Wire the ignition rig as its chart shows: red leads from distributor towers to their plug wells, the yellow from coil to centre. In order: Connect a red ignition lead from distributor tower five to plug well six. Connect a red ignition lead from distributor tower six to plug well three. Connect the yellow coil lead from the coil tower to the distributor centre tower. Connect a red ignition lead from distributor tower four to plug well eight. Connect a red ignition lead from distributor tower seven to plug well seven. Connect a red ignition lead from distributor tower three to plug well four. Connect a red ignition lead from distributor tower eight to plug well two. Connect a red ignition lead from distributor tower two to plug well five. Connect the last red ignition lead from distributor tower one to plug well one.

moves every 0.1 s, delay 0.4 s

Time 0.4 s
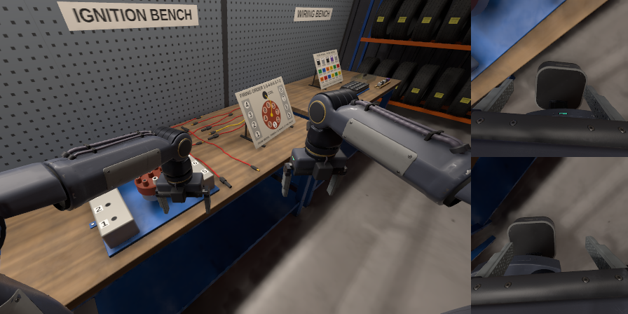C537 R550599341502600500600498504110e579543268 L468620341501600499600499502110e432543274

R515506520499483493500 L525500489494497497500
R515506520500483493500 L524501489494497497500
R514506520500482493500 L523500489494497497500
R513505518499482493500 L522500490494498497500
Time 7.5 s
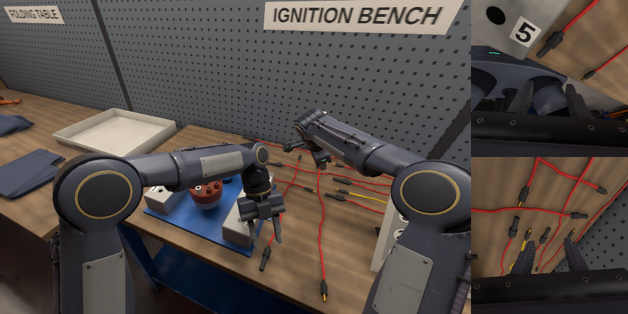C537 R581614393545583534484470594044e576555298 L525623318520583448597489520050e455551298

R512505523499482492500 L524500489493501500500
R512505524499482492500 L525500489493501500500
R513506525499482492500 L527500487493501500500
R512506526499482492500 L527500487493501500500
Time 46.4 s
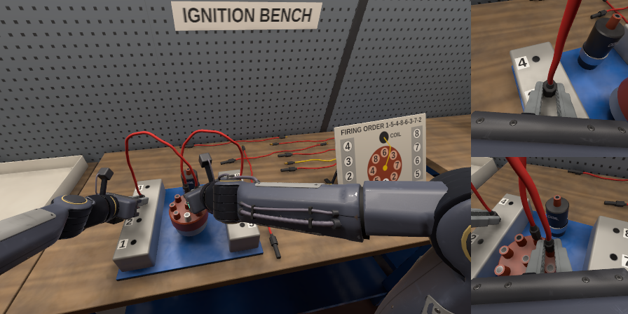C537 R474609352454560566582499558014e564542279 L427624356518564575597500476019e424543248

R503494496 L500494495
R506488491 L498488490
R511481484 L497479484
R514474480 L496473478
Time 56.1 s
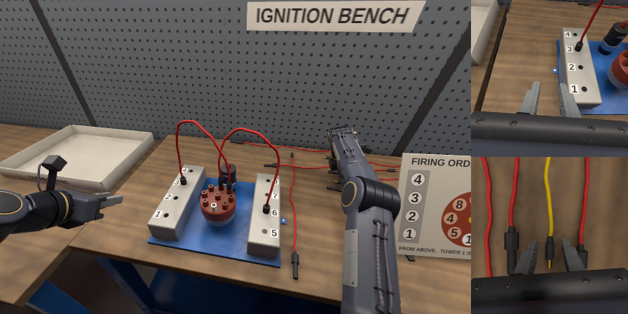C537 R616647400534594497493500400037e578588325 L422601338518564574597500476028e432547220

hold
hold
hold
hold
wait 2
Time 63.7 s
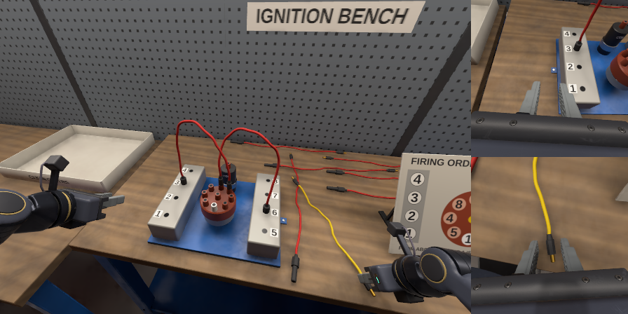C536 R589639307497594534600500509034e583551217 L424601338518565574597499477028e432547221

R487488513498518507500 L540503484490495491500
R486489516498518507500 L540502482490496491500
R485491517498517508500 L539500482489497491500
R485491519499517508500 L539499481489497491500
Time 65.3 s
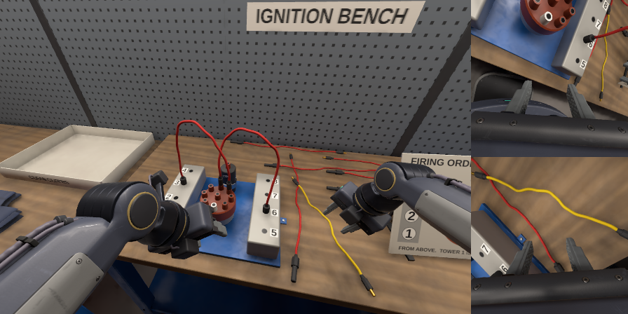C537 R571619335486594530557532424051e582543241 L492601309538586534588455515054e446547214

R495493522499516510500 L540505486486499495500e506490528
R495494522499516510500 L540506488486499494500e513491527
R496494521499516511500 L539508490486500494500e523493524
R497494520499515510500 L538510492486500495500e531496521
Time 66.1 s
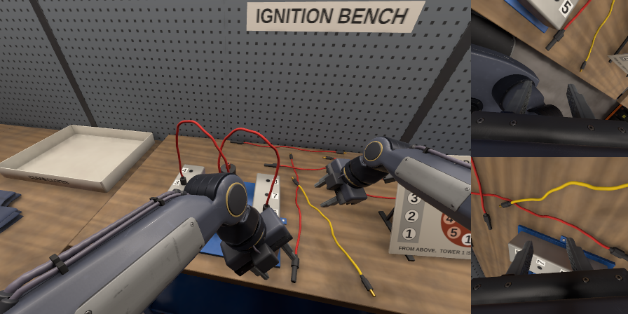C537 R567614354475590536506538408051e582543256 L526605297549587500581454537054e454540232

R498501527498515511500 L541513501485499497500
R499503529498515511500 L542513503485499497500
R499505533498515511500 L545513505485499498500
R498507536498515511500 L547513507485499499500e547524531
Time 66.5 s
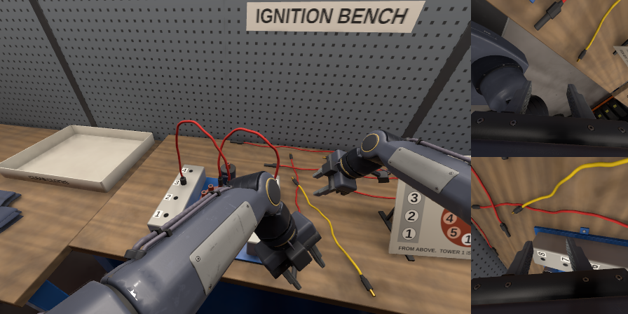C537 R566613365469586541476534409051e582544265 L545612296553582480578462549054e475541243

R498511539498515512500 L549513508484499499500e550531530
R498514540498514512500 L548513509484499499500e551538528
R498518539497514512500 L546514509484499501500e544540531
R498521537497514513500 L543516509484499502500
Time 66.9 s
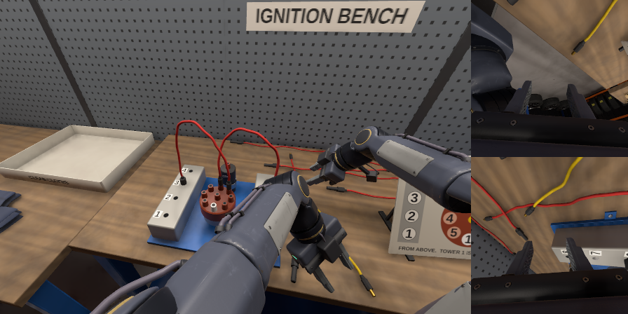C537 R565615377465583544455526415051e582546274 L561617297555576465577471557054e489546251

R499526531497512512500 L535520508486499503500
R498527522497510511500 L525523506489500504500
R498524512498506507500 L514522503494501503500
R499517505499503503500 L506517501497500502500
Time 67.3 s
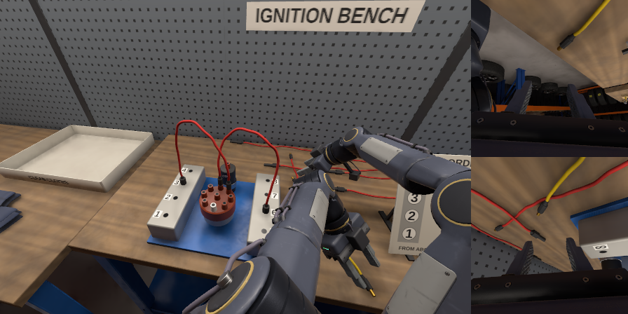C537 R565622394461579547435513425051e582552289 L580623301554567449576487563054e509560264

R499508501500501501500 L501509500
hold
hold
hold
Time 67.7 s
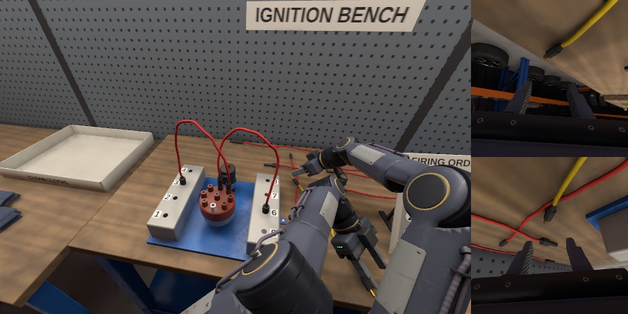C537 R564633402456575549426500433051e583559299 L590632303550562440577500564054e517573275

hold
hold
R497498498 L498499499
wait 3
L499504499500499500494
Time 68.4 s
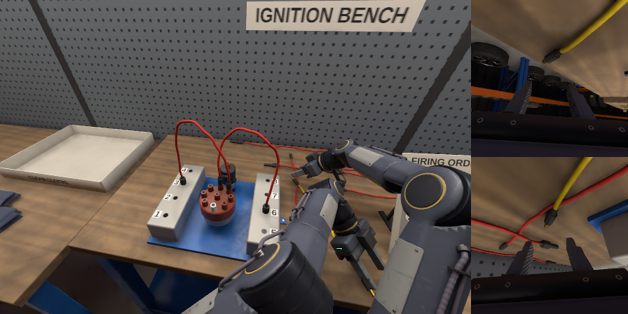C537 R564634402456575549425500434051e584560301 L590634303550562440577501564054e518575276

L499510500500498500500
L500516501500497500500
L500520501500496500500
L499520500
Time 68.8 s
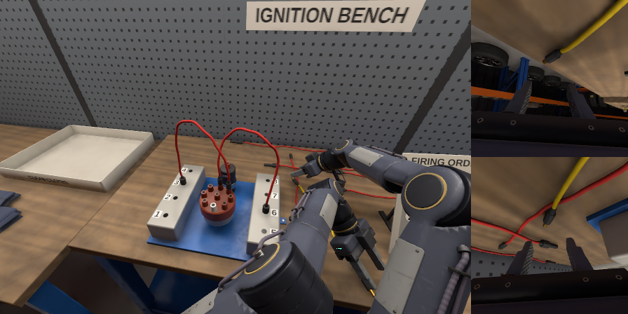C537 R564634402456575549425500434051e584560300 L590634303551562440576501565054e518575276

L499518499
L499513499
L499508499
hold
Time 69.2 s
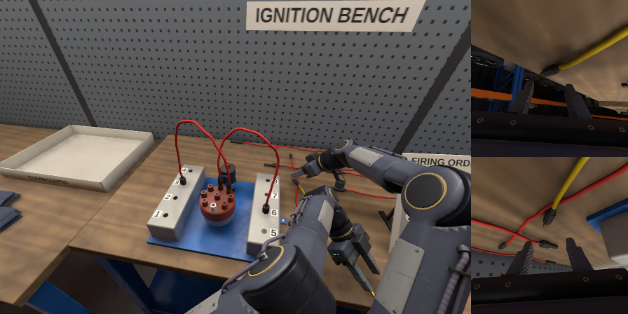C537 R564634402456575549425500434051e584560300 L590641304553562442574501568048e519576276

hold
L499499500501499500460
L499499500501499500460
L499499499500500499460
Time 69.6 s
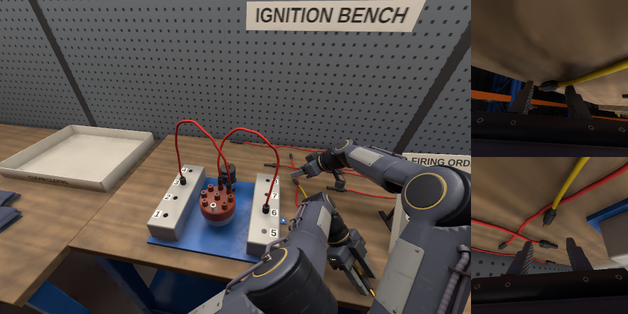C537 R564634402456575549425500434051e584560300 L590646304553562442574501568048e521579276

hold
L499499499500500500460
L499499499500500500469
hold
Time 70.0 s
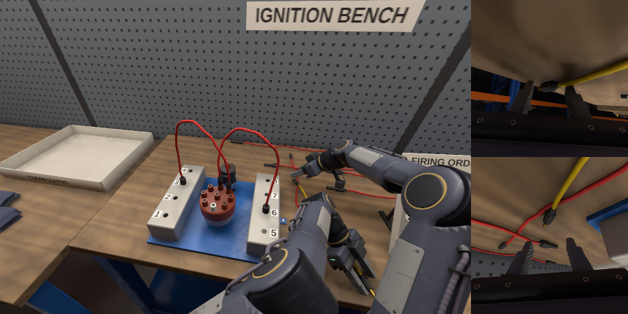C537 R564634402456575549425500434051e584560300 L590646304553562443573500568048e521578276

hold
hold
hold
R500499495 L500497496
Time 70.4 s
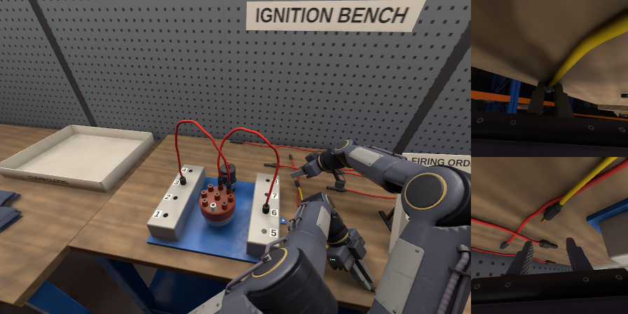C537 R564634402456575549425500434051e584560300 L590646304554562442573500568014e520578276

R502499491 L501495492
R504499484 L502494485
R505499477 L503494478
R507498472 L505496472
R508498471 L506497468
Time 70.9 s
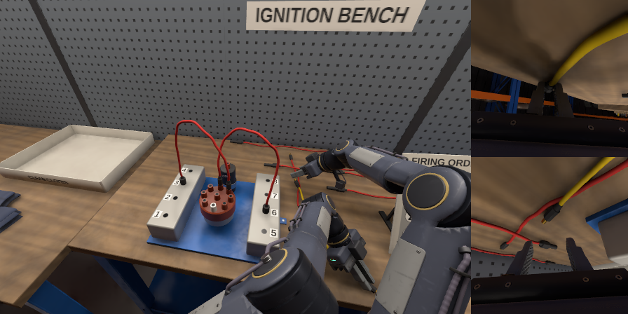C537 R564634401456575549425500434051e584560300 L590646303554562442573500568014e520578276

R508499471 L506498468
R507500473 L505499470
R505499478 L503499476
R503499485 L502499484
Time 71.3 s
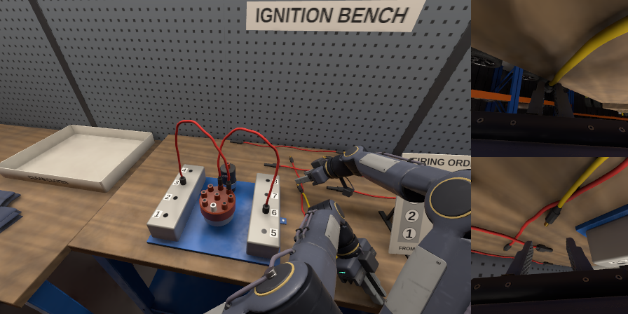C537 R567634392456575550425500434051e586556293 L592644294554562442573500568014e520575270

L501499492
hold
R499499499 L499499498
hold
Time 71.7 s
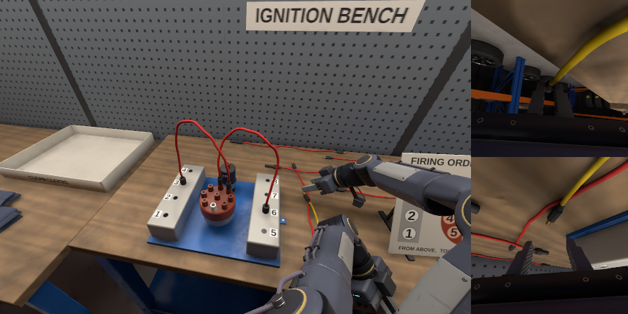C537 R570634382456575550425500434051e587552285 L594644283554562442573500568014e520573261

hold
hold
R498499503 L498499503
R497499507 L497500507
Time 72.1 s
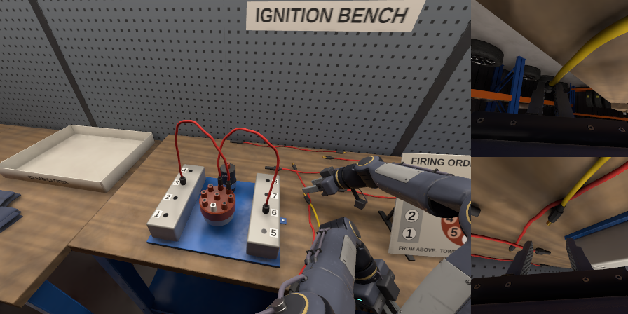C537 R570634381456575549425500434051e588552284 L595644282554562442573500568014e520572260

R496499512 L496500513
R496499516 L496500516
R497500514 L496500519
R497499510 L495501519
R498499504 L496501515
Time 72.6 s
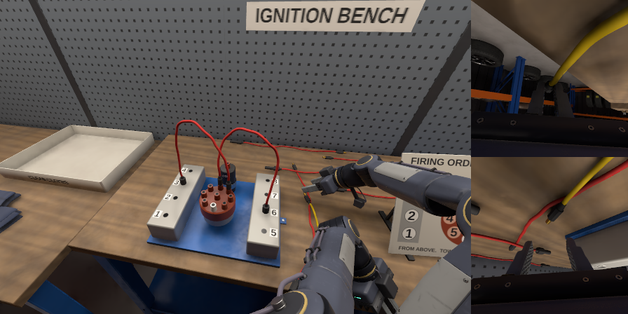C537 R570634383456575549425500434051e587552285 L594644283554562442573500568014e520573261

L497500509
L498500504
hold
hold
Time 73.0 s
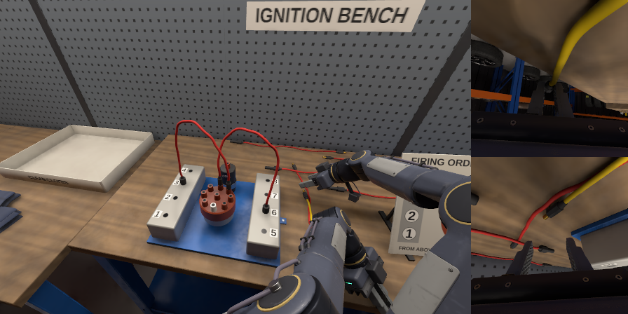C537 R569634388456575549425500434051e587554290 L593644291554561442573500568014e521574266

hold
hold
hold
hold
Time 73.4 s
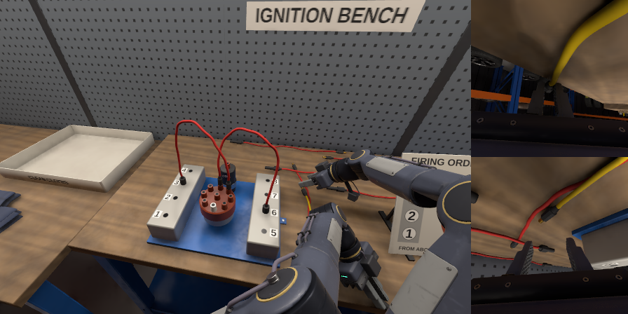C537 R569634389456575549425500434051e587554290 L592645294554562442573500568014e521575268

hold
hold
R494502503500500500523
R489505505
R486508507
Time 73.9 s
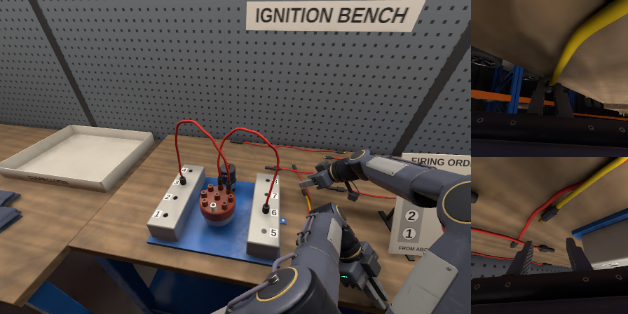C537 R569634389456575549425500434051e587554290 L592644293554562442573500568014e521575268

R486508507
R485509508
R485509507
R489512505
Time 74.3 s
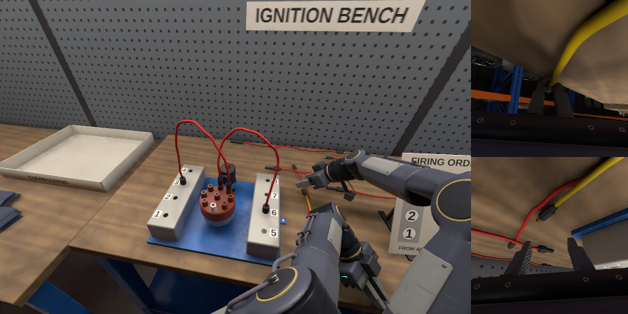C537 R566636390456575549425500434062e586555291 L592644293554562442573500568014e521575268

R493515503
R498516501
R503513501
R509507503
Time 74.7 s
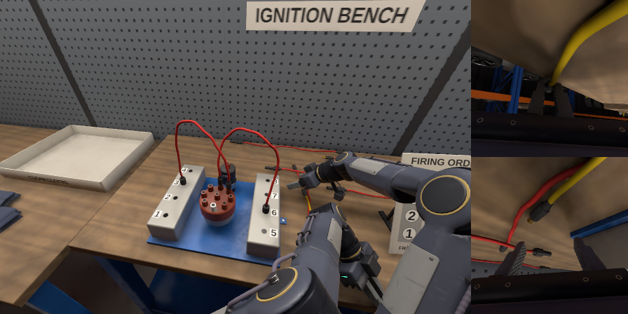C537 R560640394456575549425500434074e585557296 L592644293554562442573500568014e521575268

R513501506
R515499506
R516498506
R514496506
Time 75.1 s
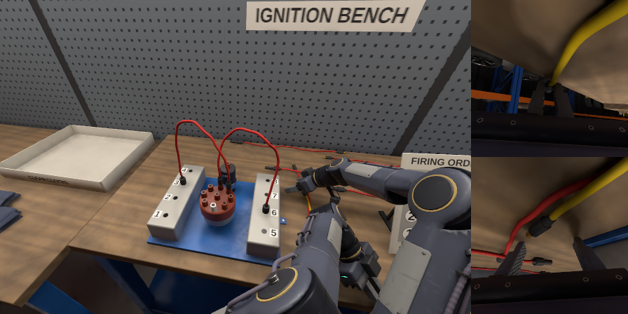C537 R561646395456575549425500434074e586560299 L592644293554562442573500568014e521575268

R512493505501500500479
R507485501500501500500
R502478495500503500500
R498478485500506500500
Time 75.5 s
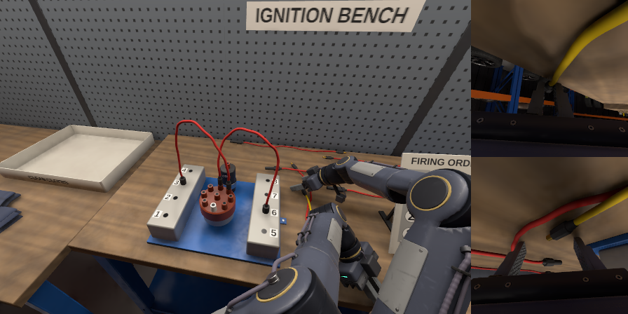C537 R567646398456575549425500434074e587562301 L592644293554562442573500568014e521575268

R498482476501509500500
R497484472501510500500
R498487474500509500500
R498492484500506500500
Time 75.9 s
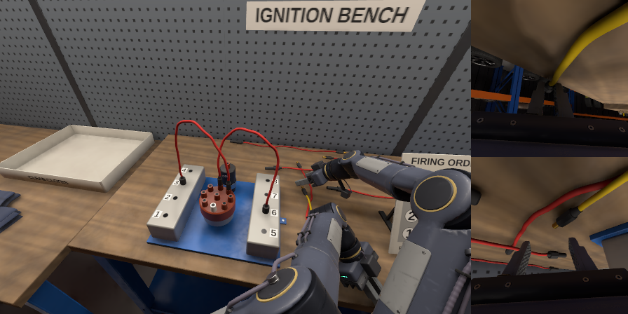C537 R570639396458575551422500437053e587559297 L592644293554561442573500568014e521575268

L499499500
R499499499
hold
hold
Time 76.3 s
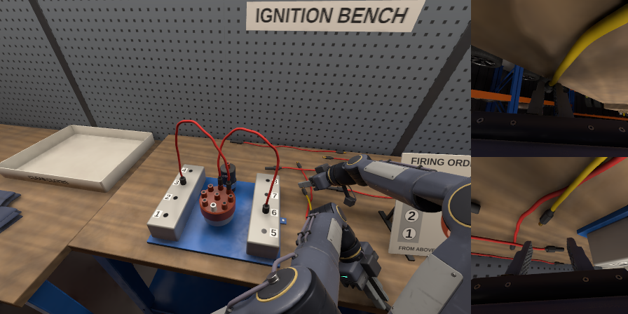C537 R570634387464574557415500447053e585552287 L592644294554562442573500568014e521575268

hold
hold
R500504500500501500478
R500510501
R500516501500502500500
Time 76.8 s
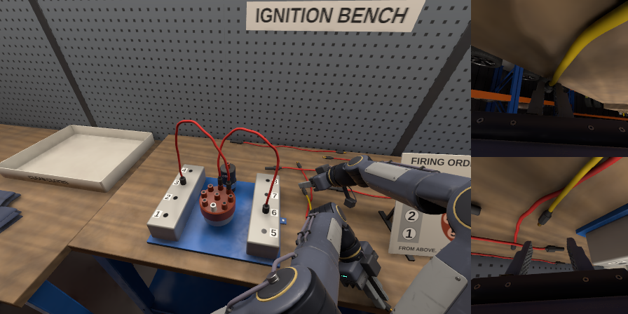C537 R569634387465574557415500447053e585551285 L592644294554562442573500568014e521575268

R500519501500503500500
R500520500
R500518499
R500513499
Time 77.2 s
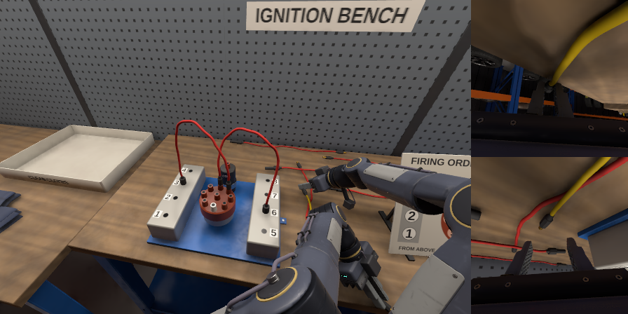C537 R570637387465574557414500448050e585552287 L592644294554562442573500568014e521575268

R499507499
hold
hold
hold
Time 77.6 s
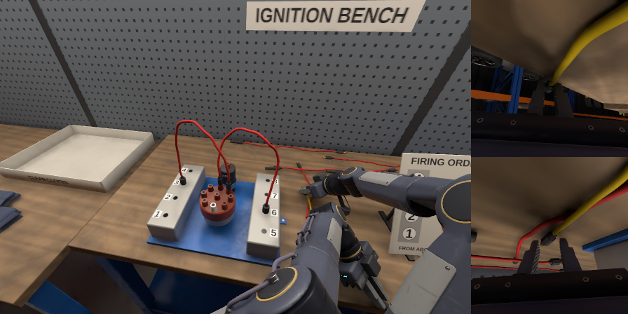C537 R570645388467574558413500450031e587554290 L592644294554562442573500568014e521575268

R499499499500500500469
hold
hold
hold
hold
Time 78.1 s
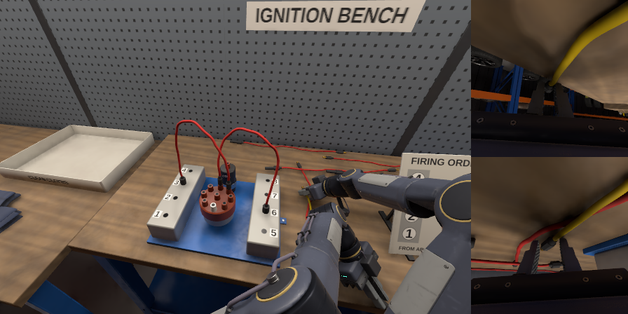C537 R570646388467574558413500450031e587555291 L592644294554562442573500568014e521575268

hold
hold
hold
R499492500 L499492499
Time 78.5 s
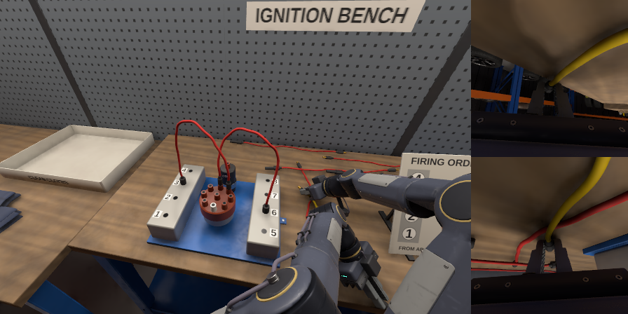C537 R570646388466574558413500450014e587555291 L592644294554562442573500568014e521575268

R499484499500500499500 L499484499
R499474499501497498500 L498474499502501500500
R497468498501493498500 L496470500504503499500
R496465496502488497500 L492469503506505498500
R494466493503484495500 L487471505508506497500
R493466491505482494500 L482472507509507497500
R493465490506482494500 L479473508509507497500
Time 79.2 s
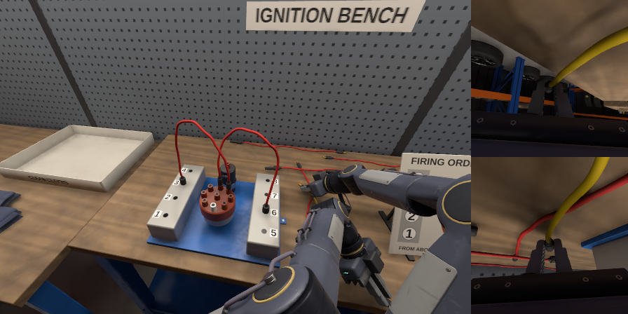C537 R570641387467575558414501449014e585553288 L592639294553562442574500568014e519573267

R493464488507482494500 L476472510509507497500e484483501
R493464486507482495500 L475472511509507497500
R494464485508483495500 L475472512509507498500
R496464484508483495500 L475472512509506498500
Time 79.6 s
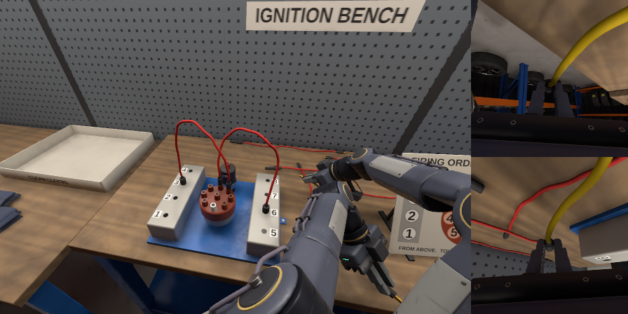C537 R568627385460574553426509433014e585550283 L587627296551566445579490561014e515567265

R496464483509483495500 L475473511510506498500
R497465483509483495500 L476474511510506498500
R498466482509483495500 L478474511509506499500
R500466482510483495500 L479474511509506499500
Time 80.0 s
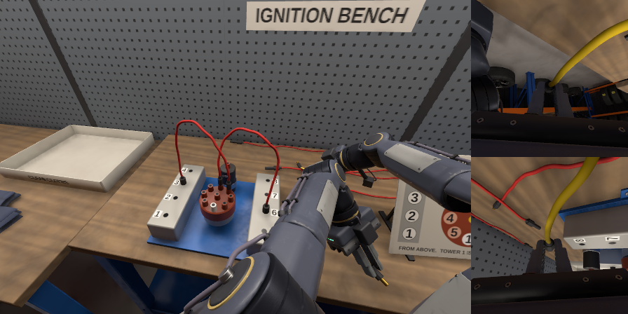C537 R566612380453572550447522418014e585547276 L578615301548571449584480551014e508560265

R502468481510484496500 L480476509509505499500
R502467481511484496500 L481476509510505498500
R503470481511484496500 L483477508509505498500
R504471481511484496500 L484478508509505499500
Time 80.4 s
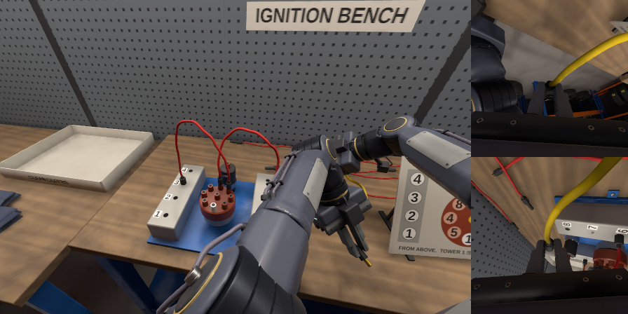C537 R565598373446570547470536412014e585546269 L568604306546576455587471540014e502555264

R505472480511484496500 L485479507509505499500
R504473481511485496500 L485480506509506499500
R504474481512485496500 L485480505509505499500
R503476483512485496500 L486482505509504499500
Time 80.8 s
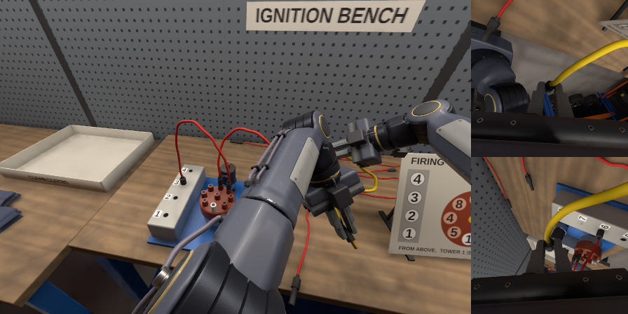C537 R567585366439566544493551414014e585544263 L561595310545581462589465529014e498551263

R503477483512485496500 L486483503510505499500
R502478484512485496500 L486485502510505499500
R500480485512485496500 L486486501509505499500
R499481485512485496500 L486487501509504499500
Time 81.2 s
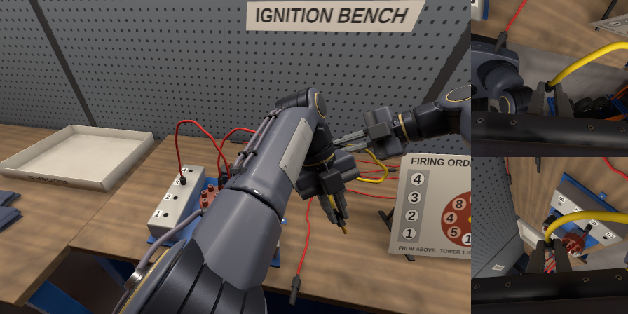C537 R569574358434563541514564425014e584544260 L555586313543585469590461517014e494549262

R497483487512486496500 L485489500509504499500
R495484489513485496500 L484490498509505499500
R492486490513485496500 L483492497509505499500
R491488492513486496500 L483495496509504500500
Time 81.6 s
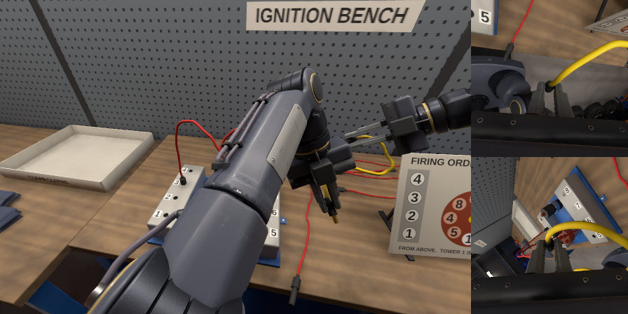C537 R570565352429560537533575443014e584544258 L549580314542588478591458505014e490546259

R488490493513486496500 L482496494510504500500e480492482
R486491495513486496500 L481497493510504499500
R483493497514486495500 L479498493509505499500
R481495499514486495500 L478500492509504500500
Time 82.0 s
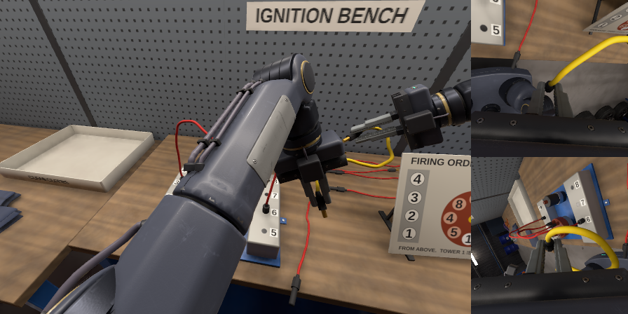C537 R569558348425558532547581466014e584544258 L543576314542590487590457493014e485544254

R479497501513487496500 L478501492509504500500
R477498503514487496500 L477502492510504500500
R475499504514487495500 L475503493510504500500
R474500506514486494500 L475504493510504500500
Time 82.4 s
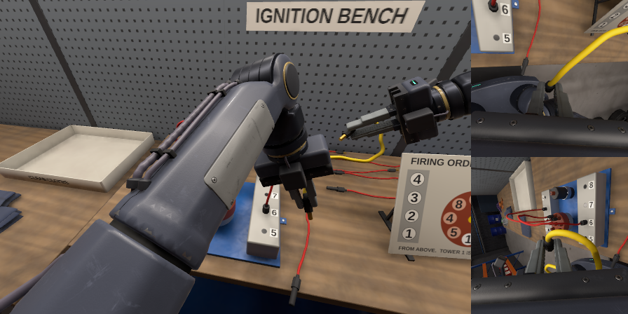C537 R564555346422556528557582492014e584544259 L536575312542590496589458481014e476541246

R473502508514487495500 L474505494509504500500
R471505510515487495500 L473505496509504501500
R471506510514488495500 L473505498509504501500
R470507512514488494500 L472505500509505501500
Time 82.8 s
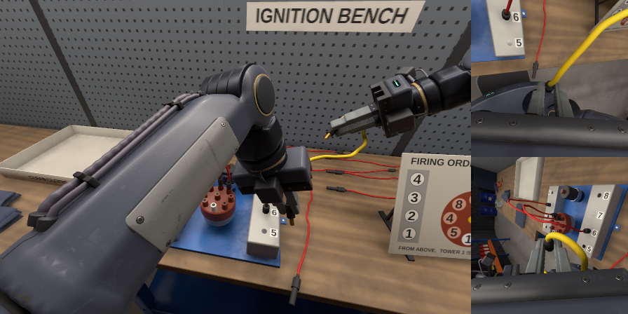C537 R555555347421556524561577520014e584544260 L527576309543590506587461471014e464539238

R470509515514488494500 L472504504509504501500
R471511517515488494500 L472504508509504501500
R470513519515488493500 L471503512510504501500
R471514520515489493500 L470501516510504501500
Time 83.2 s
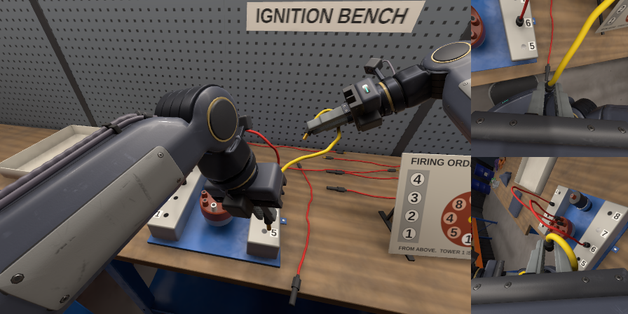C537 R542557352421558520559564549014e584544266 L515579308543589517585467459014e447540232

R471515522515489493500e498506524 L469499521509504502500
R473517524515490493500e497507524 L470499525509504502500
R473520527516491492500e494507525 L470499532510504502500
R472523528515493492500 L470499537511504502500
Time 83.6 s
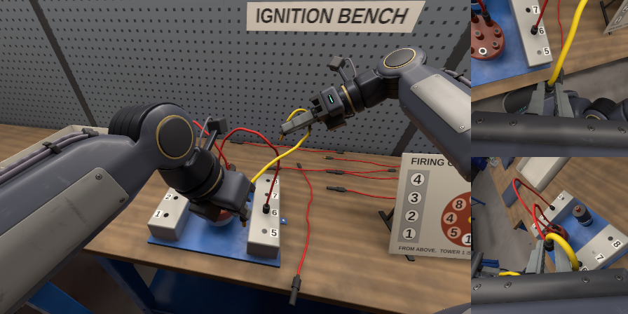C537 R529562359423561519554546571014e583546274 L503581312543586526582474449014e440542229

R470528531515495491500 L472501543512504503500
R471532531514499492500 L477506544512504503500
R471538529512502494500 L486516542511504503500
R473542524508503496500 L497526537509503503500
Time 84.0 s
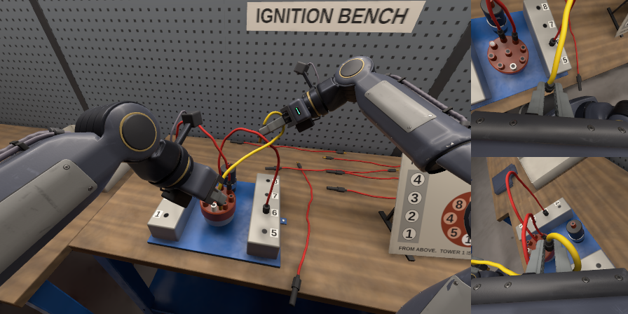C537 R519569368426564521547527584014e581548282 L492581322543584533580482442014e438542231

R474546520505503498500 L508537531506501502500
R476545515 L514540524503500501500
R482535510 L515532515
R490521505500501500500 L511519508
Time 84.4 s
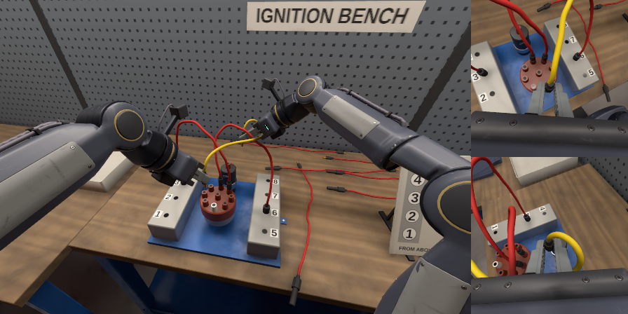C537 R506582381433567531546505589014e577551291 L483584340542580543576495435014e431541241

R496509500 L505508503
R499503498
L500499499
hold
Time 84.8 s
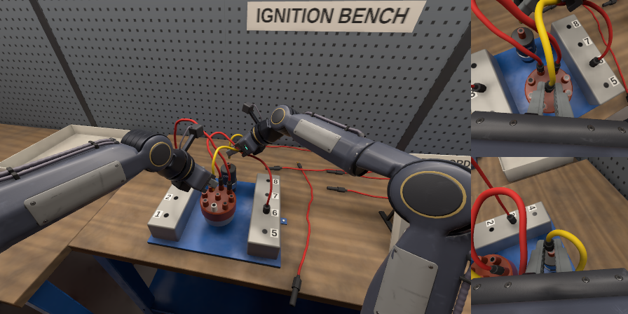C537 R496601388434567535548500588014e572555299 L488601350540579546575500434014e420545260

hold
hold
R500500499 L500500499500501499500
R501502499502500499500 L500501499500501498500
